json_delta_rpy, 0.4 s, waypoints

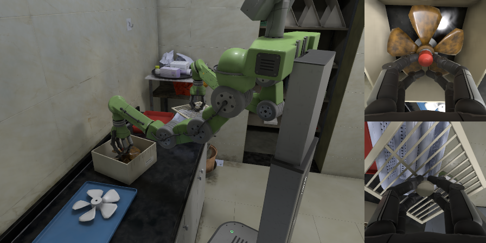R 506 -273 195, 0 0 -100, -87 -50 0, 6, tips 20 -10 145, 18 12 145, -18 8 145, -18 -10 145. L 635 228 101, 0 0 -100, -99 -10 0, 24, tips 18 20 147, 18 -20 147, -18 -8 143, -18 9 143. Base. Camera -236 938 788, 52 -74 -43, -82 -58 0

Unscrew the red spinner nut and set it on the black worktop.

{"right": {"position": {"x": -0.1, "y": 0.1, "z": 0.5}, "grip": 0.00, "thumb": {"thumb_x": -4.1, "thumb_y": 24.0, "thumb_z": -13.1}, "index": {"index_x": 4.0, "index_y": -40.0, "index_z": -30.0}, "middle": {"middle_x": 4.0, "middle_y": -36.0, "middle_z": -28.0}, "ring": {"ring_x": 4.0, "ring_y": 36.0, "ring_z": -24.0}}, "left": {"position": {"x": -6.3, "y": -1.2, "z": 0.3}, "rotation": {"roll": 0.0, "pitch": 0.0, "yaw": 20.4}, "grip": 0.07, "thumb": {"thumb_x": 0.0, "thumb_y": -9.2, "thumb_z": -3.0}, "index": {"index_x": 0.0, "index_y": 12.8, "index_z": -3.9}, "middle": {"middle_x": 0.0, "middle_y": -0.6, "middle_z": 0.6}, "ring": {"ring_x": 0.0, "ring_y": 0.5, "ring_z": 0.7}}}
